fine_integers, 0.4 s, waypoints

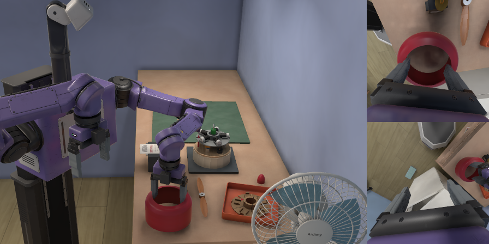R 375 -199 1137, 0 0 -100, 0 100 0, 94. L 443 67 901, 0 0 -100, 96 30 0, 86. Base. Camera 1163 -920 1803, -50 74 -45, 82 58 3
37507,-19948,113731,-24,31406,10,9400,44265,6663,90094,18625,25268,-18,8635,0,0,0

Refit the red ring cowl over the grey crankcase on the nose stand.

37487,-19863,113711,-24,31399,8,9400,42762,13764,97949,18567,25317,-29,8999,-32,0,-2
